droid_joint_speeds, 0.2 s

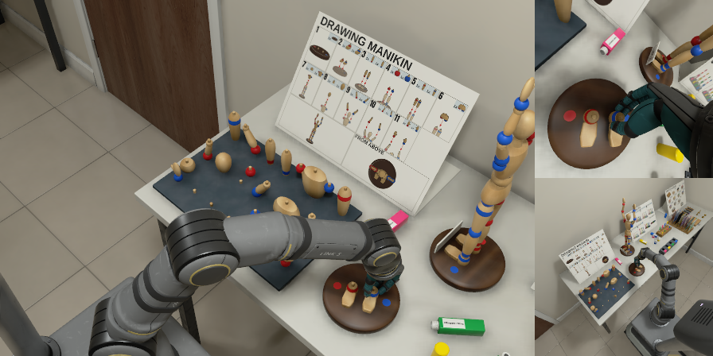R joints 42 26 16 97 -2 41 -15, 476 -198 849, -30 9 -95, 93 -20 -31, 17, tips 12 23 104, 20 52 105, 6 53 105. Torso joints 451. Base. Camera -96 -493 1885, 46 47 -76, 71 -70 -1

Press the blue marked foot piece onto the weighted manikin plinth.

[0.00, 0.04, -0.01, 0.02, -0.01, -0.06, 0.00, 0.97, 0.000, 0.000, 0.000, 0.000, 0.000, 0.000, 0.000, 0.000, 0.000, 0.000, 0.000, 0.000, 0.00]
